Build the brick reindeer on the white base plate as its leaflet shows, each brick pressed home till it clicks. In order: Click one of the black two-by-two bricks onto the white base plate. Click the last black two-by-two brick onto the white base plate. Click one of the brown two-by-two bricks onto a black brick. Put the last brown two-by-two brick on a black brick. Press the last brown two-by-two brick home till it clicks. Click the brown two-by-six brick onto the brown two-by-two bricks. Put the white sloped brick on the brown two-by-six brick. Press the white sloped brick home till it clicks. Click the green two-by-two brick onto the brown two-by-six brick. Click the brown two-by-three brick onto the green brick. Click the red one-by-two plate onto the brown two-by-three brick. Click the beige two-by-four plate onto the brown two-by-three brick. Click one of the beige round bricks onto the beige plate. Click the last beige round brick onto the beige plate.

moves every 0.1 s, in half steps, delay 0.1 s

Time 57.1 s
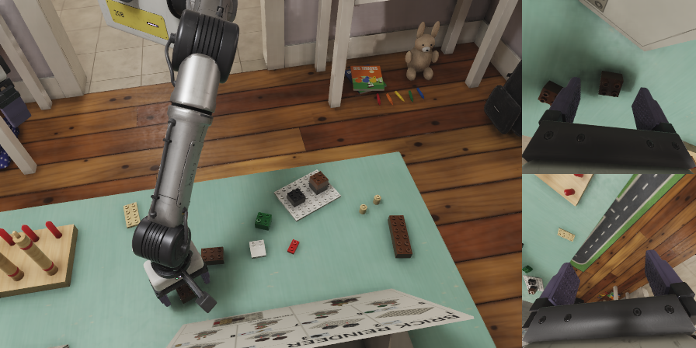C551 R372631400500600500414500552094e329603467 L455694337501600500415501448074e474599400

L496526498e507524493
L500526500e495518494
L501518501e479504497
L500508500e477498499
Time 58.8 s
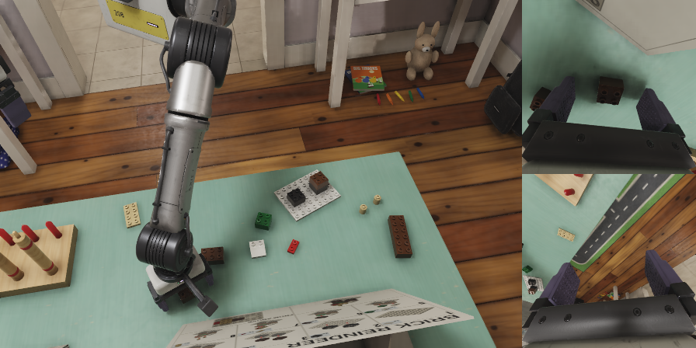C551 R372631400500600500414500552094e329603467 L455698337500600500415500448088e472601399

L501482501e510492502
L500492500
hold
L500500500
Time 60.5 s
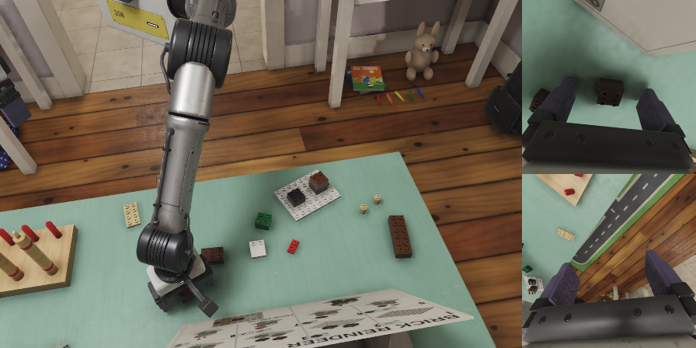C551 R372631400500600500414500552094e329603467 L455699337500600500415500448088e472602399

hold
hold
hold
L500494500
L501486501
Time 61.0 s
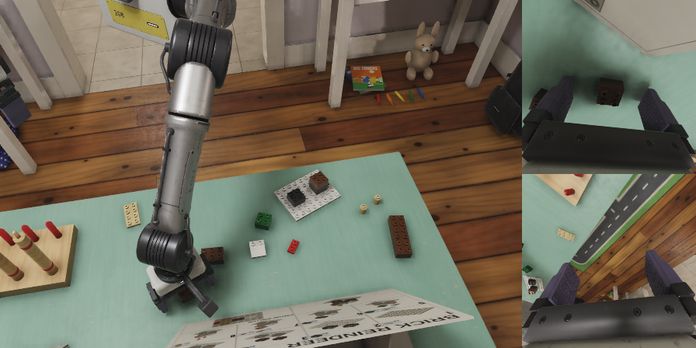C551 R372631400500600500414500552094e329603467 L455699337500600500415500448094e472602399

L501478501500500497500e510486505
L501476501e512486505
L501482501e511490503
hold
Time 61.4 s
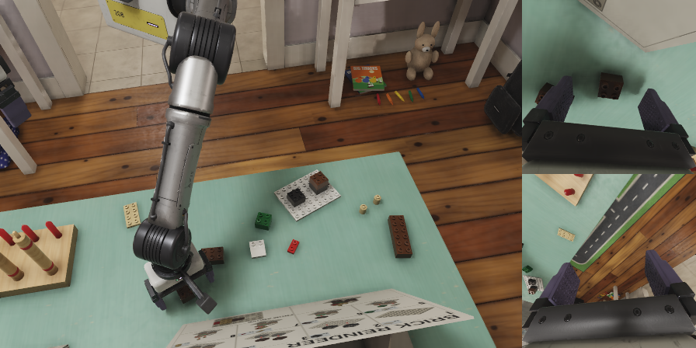C551 R372631400500600500414500552094e329603467 L455695337501600500415501448094e474600400

hold
hold
L497512497e507514496
L496526496500500503500e510526494
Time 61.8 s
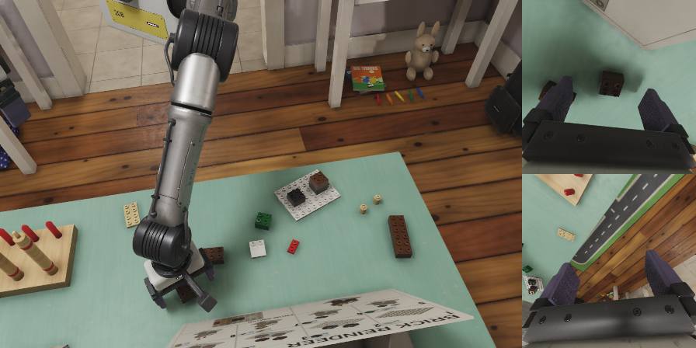C551 R372631400500600500414500552094e329603467 L455694337501600500415501448094e474599400

L497528500e493518495
L499520501e477504499
Le477498499
hold
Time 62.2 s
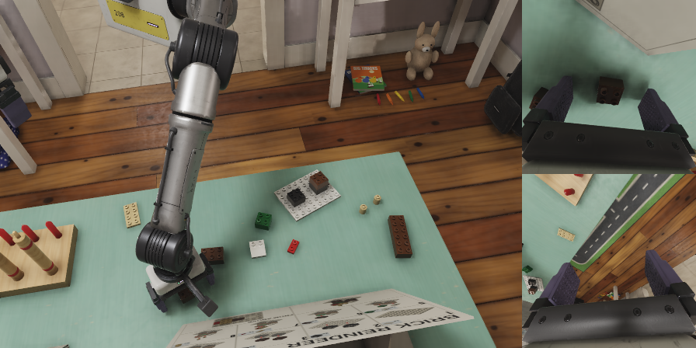C551 R372631400500600500414500552094e329603467 L455699337500600500415500448094e473602399

hold
hold
hold
L500498500
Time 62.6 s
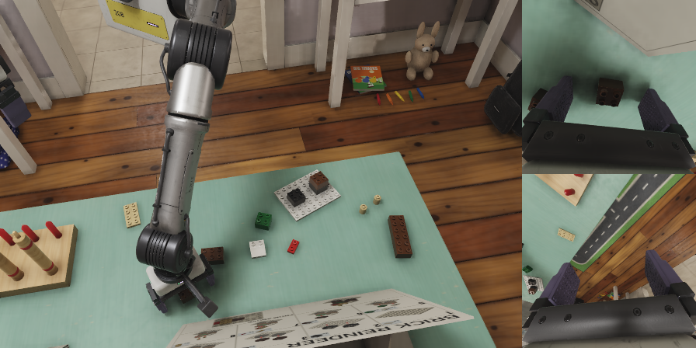C551 R372631400500600500414500552094e329603467 L455699337500600500415500448094e472602399

L501490501499500499500
L504480502
L504476502500500497500e514484506
L504478502e517490504
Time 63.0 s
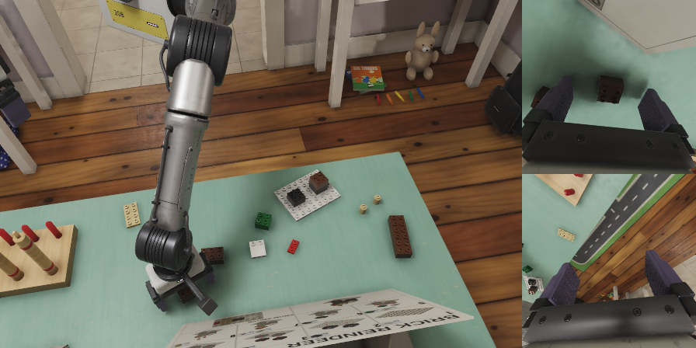C551 R372631400500600500414500552094e329603467 L455697337500600499415500448094e472600399

L501488501
L501494501
hold
L500500500
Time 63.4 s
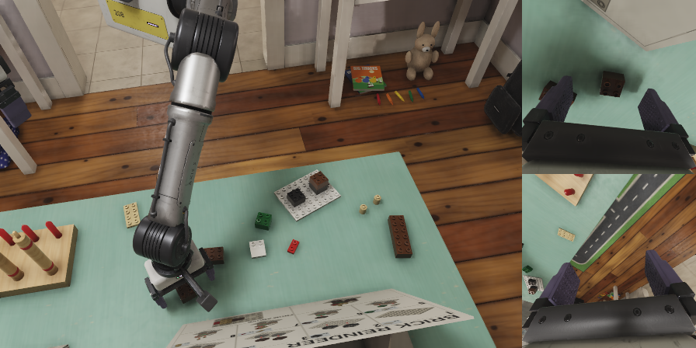C551 R372631400500600500414500552094e329603467 L455694337501600500415501448094e474599400

hold
R500504500
R500510500e500510500 L500498500e501502501
R500518500e500518500 Le504506504
R500524500e500526500 L500498500e504510507
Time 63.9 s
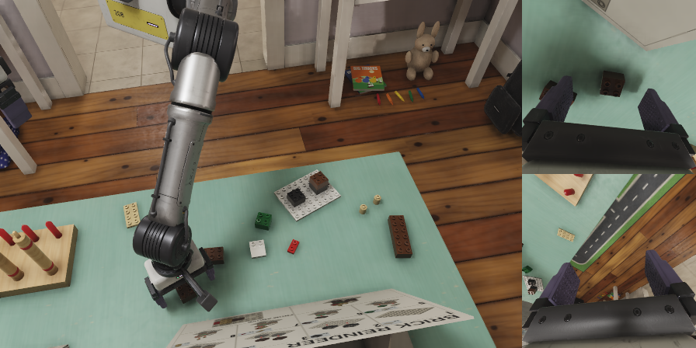C551 R372632400500600500414500552094e329604467 L455694337501600500415501448094e474599400

R500528500e500530500 Le504512507
R500534500e500534500 Le504512507
R500538500e500536500 Le505514509
R500542500e500542500 Le504516510
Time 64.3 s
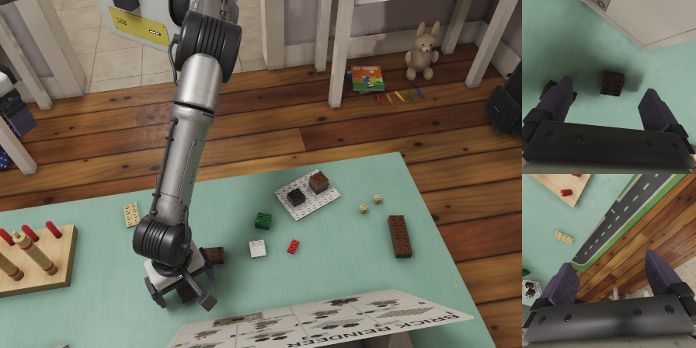C551 R372638400500600500414500552094e329610467 L455694337501600500415501448094e475601401

R500542500e500544500 Le504518510
R500542500e500542500 Le504518510
R500540500e500540500 Le504520510
R500536500e500538500 Le504520510
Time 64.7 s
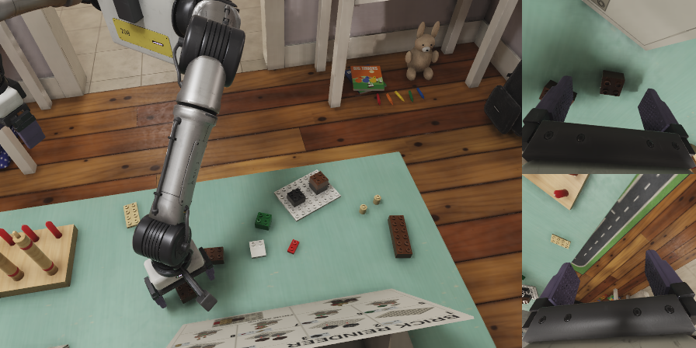C551 R372647400500600500414500552094e329619467 L455694337501600500415501448094e476605404

R500532500e500534500 L500502500e505518509
R500528500e500528500 Le504516507
R500522500e500522500 Le501512504
R500516500e500516500
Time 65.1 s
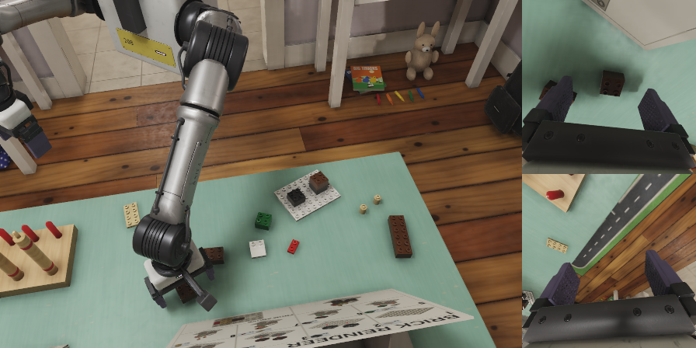C551 R372654400500600500414500552094e329626467 L455694337501600500415501448094e477608405

hold
hold
hold
hold
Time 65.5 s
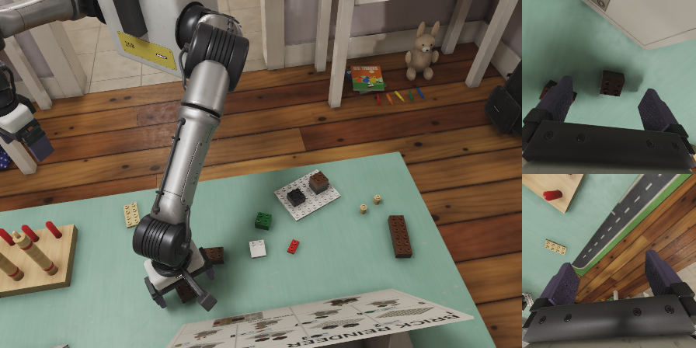C551 R372656400500600500414500552094e329628467 L455694337501600500415501448094e477609406

L499504499500500500460
L496504496500500503460e510510496
L496502496500500503460
L500500497501500501460
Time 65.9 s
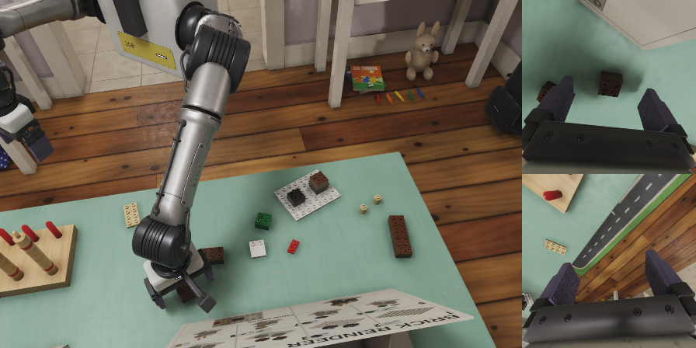C551 R372656400500600500414500552094e329628467 L455694337500600500415500448088e478610406

L500500500500500500463
hold
hold
hold
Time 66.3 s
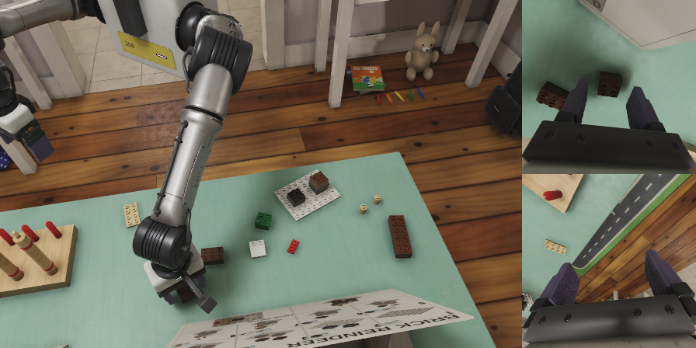C551 R372656400500600500414500552094e329628467 L455694336500600500415500448052e479611405

hold
hold
L500514500e507512496
L500526500e515522492
L500532500e516526491
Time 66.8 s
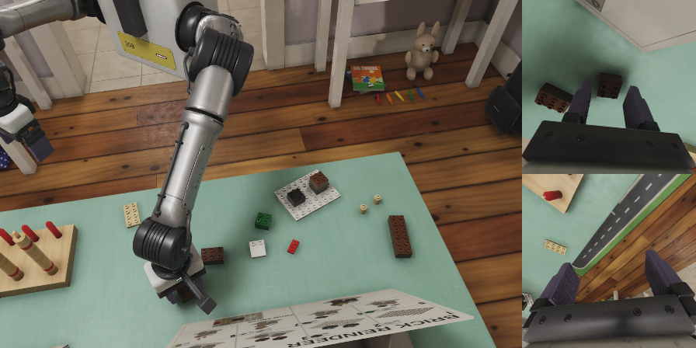C551 R372656400500600500415500552094e329628467 L455696336500600500415500448046e479611405

L500526500e510520494
hold
L500506500
hold
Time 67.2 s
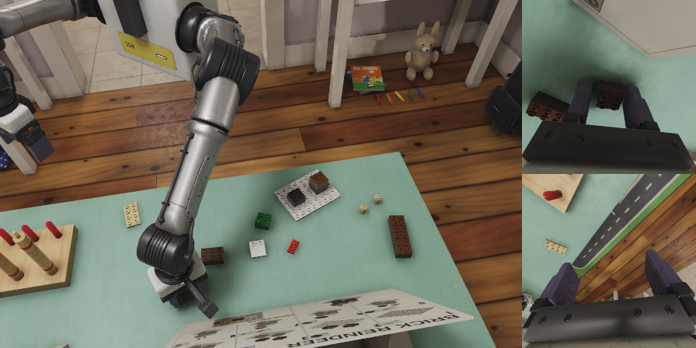C551 R372656400500600500414500552094e329628467 L455700336500600500415500448046e481616404

L500500500500500500460
L500500500500500500460
L499500501500500500460
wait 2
L501500499500500500462
